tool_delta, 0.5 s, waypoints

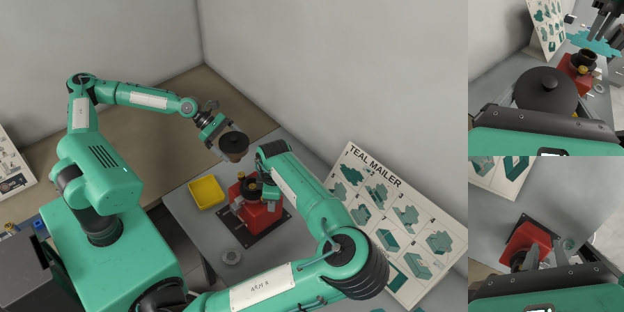R 65 938 621, 0 100 -1, -16 -1 -99, 31. L -43 976 873, 73 49 -48, -55 0 -83, 103. Base. Camera 1142, -4 76 65, 100 5 0

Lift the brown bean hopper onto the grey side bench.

R475467508500499529500 L410485532501499499496 B500500500
